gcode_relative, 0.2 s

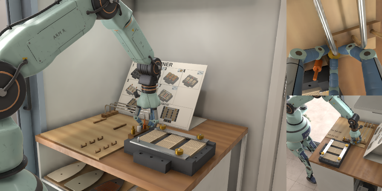R 588 27 25, 5 3 -100, 69 -72 1, 20, tips 0 -19 145, 15 8 145, -16 8 145. Base. Camera -246 -577 405, 77 59 -24, 61 -79 2

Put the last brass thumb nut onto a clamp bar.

G91 G1 X-1.2 Y-0.2 Z20.1 A0.0 B0.0 C0.5 S5.2
